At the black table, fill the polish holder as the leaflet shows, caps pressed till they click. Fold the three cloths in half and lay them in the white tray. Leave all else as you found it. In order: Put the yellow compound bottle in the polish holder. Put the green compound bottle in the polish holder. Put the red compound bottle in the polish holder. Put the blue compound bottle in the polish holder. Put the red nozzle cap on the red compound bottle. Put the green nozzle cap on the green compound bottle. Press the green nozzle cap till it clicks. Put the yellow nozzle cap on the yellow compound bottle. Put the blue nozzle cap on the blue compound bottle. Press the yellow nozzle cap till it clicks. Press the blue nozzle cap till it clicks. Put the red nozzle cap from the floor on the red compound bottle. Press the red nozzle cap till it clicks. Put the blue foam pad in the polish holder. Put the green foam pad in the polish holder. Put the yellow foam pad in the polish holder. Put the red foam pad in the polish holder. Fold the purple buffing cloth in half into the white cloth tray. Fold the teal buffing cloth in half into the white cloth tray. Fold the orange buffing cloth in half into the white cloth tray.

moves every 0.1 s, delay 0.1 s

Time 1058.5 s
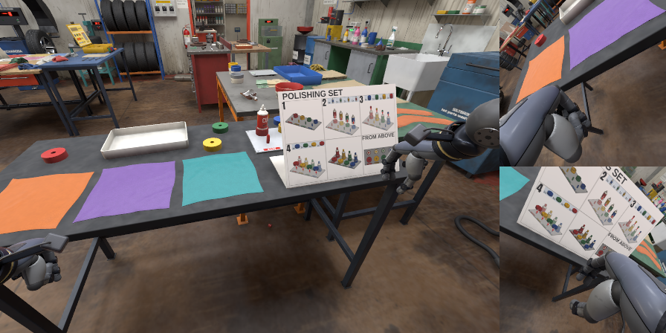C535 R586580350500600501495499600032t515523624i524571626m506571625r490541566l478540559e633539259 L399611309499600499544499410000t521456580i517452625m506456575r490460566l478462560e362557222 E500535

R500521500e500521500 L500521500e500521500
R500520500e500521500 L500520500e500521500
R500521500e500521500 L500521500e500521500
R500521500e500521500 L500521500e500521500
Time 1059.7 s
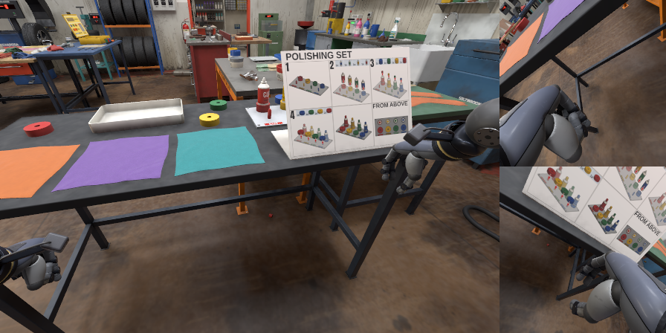C535 R586580350500600501495499600032t515523624i524571626m506571625r490541566l478540559e633539259 L399611309499600499544499410000t521456580i517452625m506456575r490460566l478462560e362557222 E500535

R500522500e500523500 L500522499e500523500
R500521500e500522500 L500520500e500523500
R500518500e500521500 L500518500e500522500
R500514500e500518500 L500515500e500520500
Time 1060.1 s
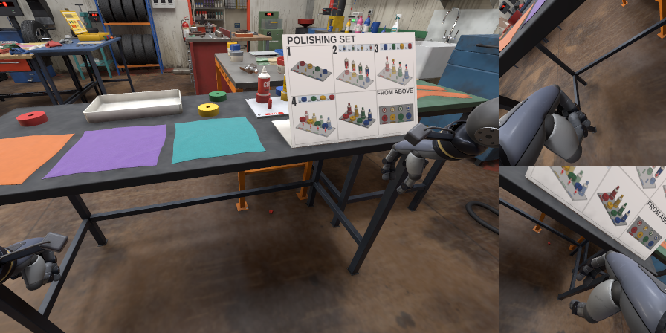C535 R586580350500600501495499600032t515523624i524571626m506571625r490541566l478540559e633538259 L399611309499600499544499410000t521456580i517452625m506456575r490460566l478462560e362557222 E500535

R500512500e500514500 L500511500e500515500
R500508500e500509500 L500508500e500509500
R500505500 L500505500e500505500
hold
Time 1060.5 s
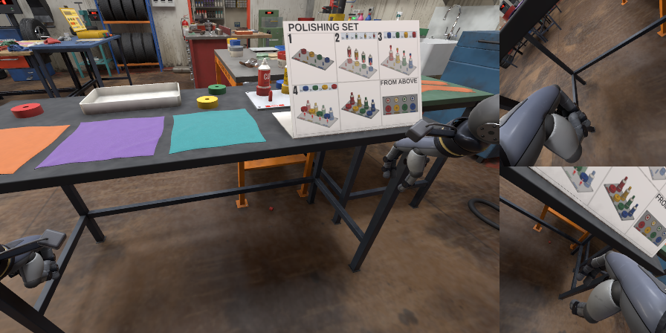C535 R586578350500600501495499600032t515523624i524571626m506571625r490541566l478540559e633538259 L399609309499600499544499410000t521456580i517452625m506456575r490460566l478462560e362557221 E500535

L500501500
hold
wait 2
R500502500 L500502499
R500504500e500504499 L500504499e500504500
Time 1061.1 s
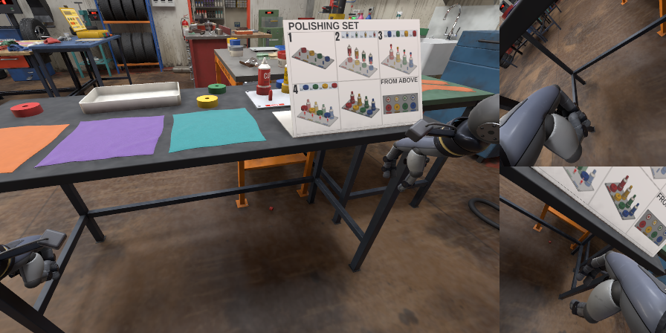C535 R586579350500600501495499600032t515523624i524571626m506571625r490541566l478540559e633538259 L399609309499600499544499410000t521456580i517452625m506456575r490460566l478462560e362557222 E500535

R501507500e500507499 L500507500e500508500
R500510500e500511500 L500510500e500511500
R500514500e500514500 L500513500e500513500
R500518499e500517500 L500517500e500517500
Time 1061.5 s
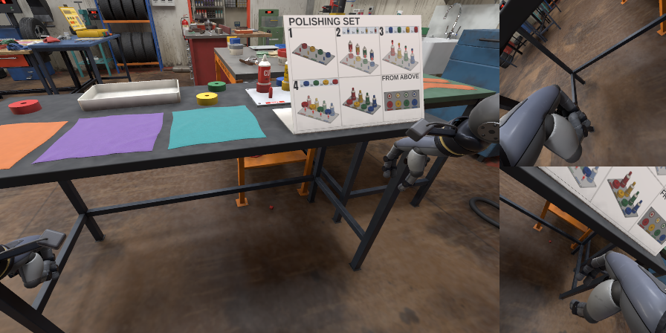C535 R586578350500600501495499600032t515523624i524571626m506571625r490541566l478540559e633538259 L399609309499600499544499410000t521456580i517452625m506456575r490460566l478462560e362557221 E500535

R500519500e500520500 L501520500e500520501
R500522500e500522500 L500523500e500522501
R500526500e500524500 L500526500e500524500
R500528500e501525500 L500528500e500523500
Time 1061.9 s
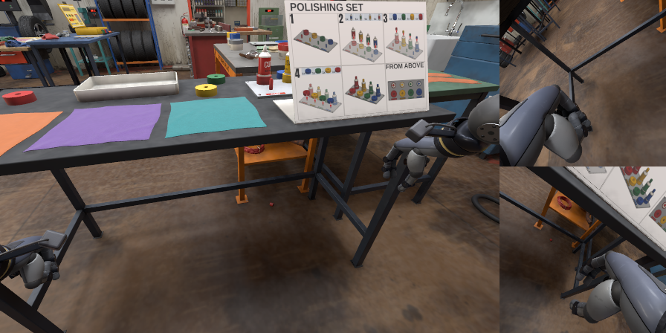C535 R586579350500600501495499600032t515523624i524571626m506571625r490541566l478540559e633538259 L399610309499600499544499410000t521456580i517452625m506456575r490460566l478462560e362557222 E500535

R500525500e501522500 L500524500e500520500
R500519500e500518500 L500519500e500518500
R500517500e500518500 L500518500e500518500
R500517500e500519500 L500518500e500518500
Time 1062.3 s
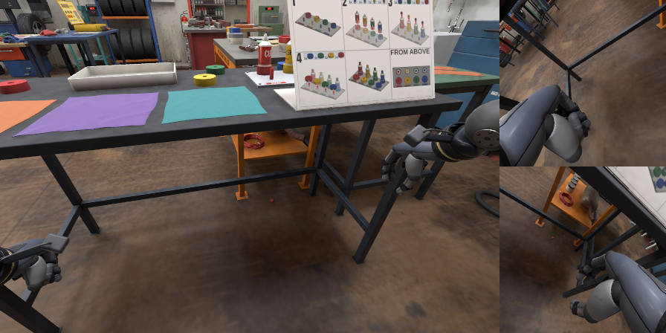C535 R586581350500600501495499600032t515523624i524571626m506571625r490541566l478540559e633539259 L399612309499600499544499410000t521456580i517452625m506456575r490460566l478462560e362557222 E500535

R500518500e500519500 L500518500e500519500
R500520500e500519500 L500519500e500520500
R500519500e500519500 L500519500e500519500
R500519500e500519500 L500519500e500518500
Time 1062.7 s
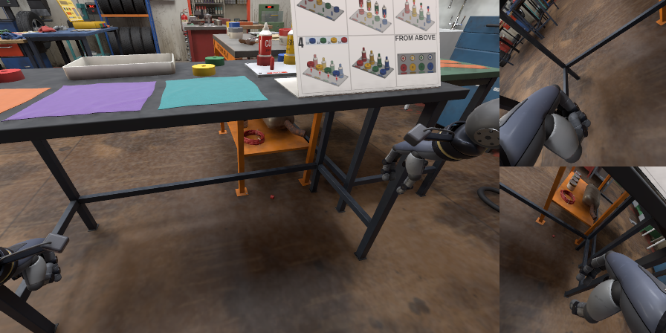C535 R586581350500600501495499600032t515523624i524571626m506571625r490541566l478540559e633539259 L399612309499600499544499410000t521456580i517452625m506456575r490460566l478462560e362557222 E500535

R500519500e500519500 L500519500e500519500
R500519500e500519500 L500519500e500519500
R500519500e500519500 L500519500e500519500
R500519500e500519499 L500519500e500519500
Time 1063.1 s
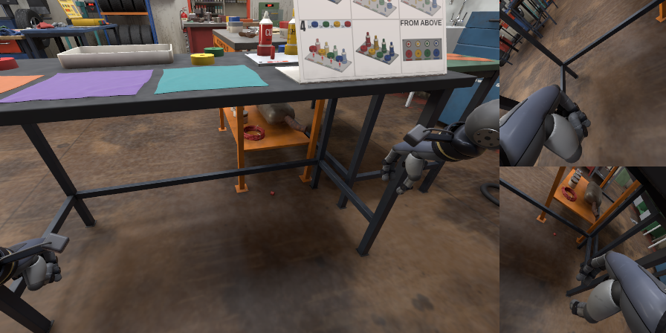C535 R586581350500600501495499600032t515523624i524571626m506571625r490541566l478540559e633539259 L399612309499600499544499410000t521456580i517452625m506456575r490460566l478462560e362557222 E500535

R500519500e500520500 L500520500e500521500
R500519500e500520500 L500520500e500520500
R500520500e500520500 L500519500e500519500
R500520500e500520500 L500520500e500520500
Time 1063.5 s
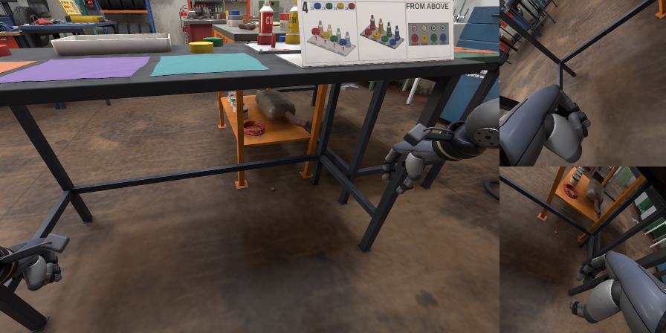C535 R586580350500600501495499600032t515523624i524571626m506571625r490541566l478540559e633539259 L399612309499600499544499410000t521456580i517452625m506456575r490460566l478462560e362557222 E500535

R500520500e500520500 L500520500e500520500
R500519500e500520499 L500519500e500520500
R500521499e500521499 L500521500e500521500
R500522500e500522500 L500523500e500522500
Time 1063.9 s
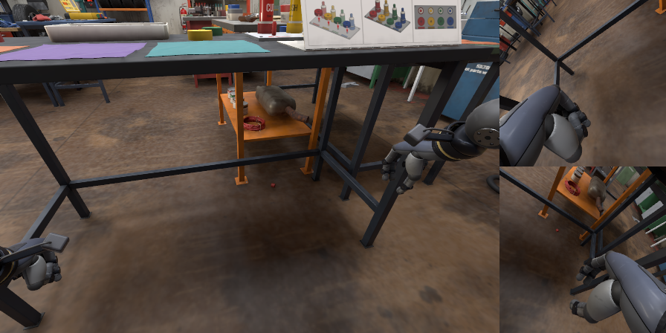C535 R586580350500600501495499600032t515523624i524571626m506571625r490541566l478540559e633539259 L399611309499600499544499410000t521456580i517452625m506456575r490460566l478462560e362557222 E500535

R500522500e500522500 L500521500e500522499
R500521500e500522500 L500521500e500522499
R500521500e500522500 L500522499e500522499
R500522500e500522500 L500522500e500522500
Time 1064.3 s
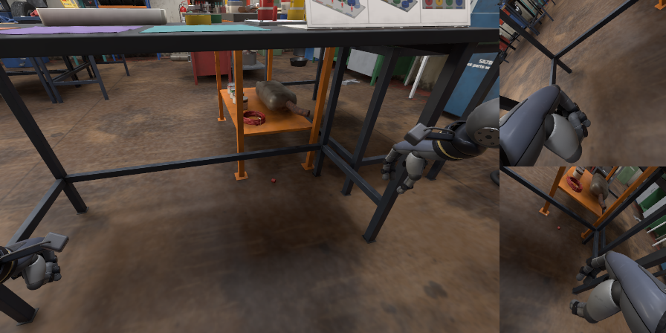C535 R586580350500600501495499600032t515523624i524571626m506571625r490541566l478540559e633539259 L399611309499600499544499410000t521456580i517452625m506456575r490460566l478462560e362557222 E500535

R500523500e500522500 L500522500e500522500
R500522500e500522500 L500522500e500522500
R500522500e500522500 L500522500e500522500
R500522500e500522500 L500522500e500522500
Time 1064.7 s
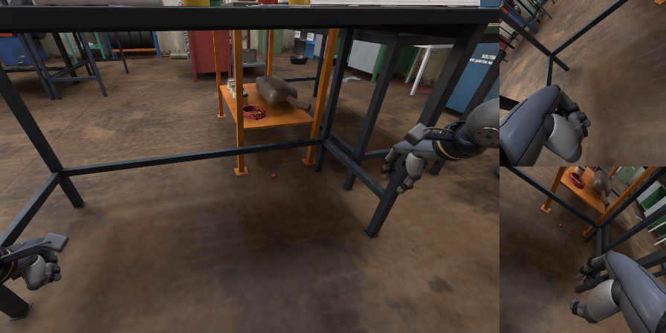C535 R586580350500600501495499600032t515523624i524571626m506571625r490541566l478540559e633539259 L399611309499600499544499410000t521456580i517452625m506456575r490460566l478462560e362557222 E500535

R500522500e500522500 L500521500e500522500
R500521500e500522500 L500521500e500522500
R500522500e500522500 L500522500e500522500
R500522500e500522500 L500522500e500522500
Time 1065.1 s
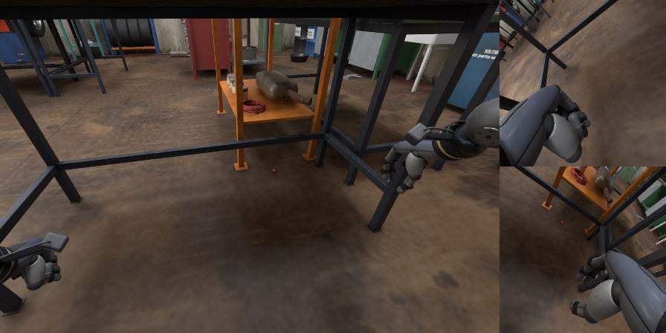C535 R586580350500600501495499600032t515523624i524571626m506571625r490541566l478540559e633539259 L399611309499600499544499410000t521456580i517452625m506456575r490460566l478462560e362557222 E500535

R500521500e500522500 L500521500e500522500
R500518500e500521500 L500518500e500523499
R500516500e500519500 L500516500e500522499
R500513500e500515500 L500513500e500517500
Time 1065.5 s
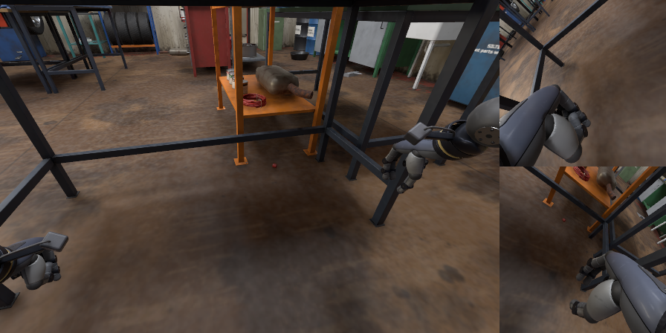C535 R586580350500600501495499600032t515523624i524571626m506571625r490541566l478540559e633539259 L399611309499600499544499410000t521456580i517452625m506456575r490460566l478462560e362557222 E500535

R500509500e500511500 L500510500e500511500
R500506500 L500506500e500506500
hold
hold
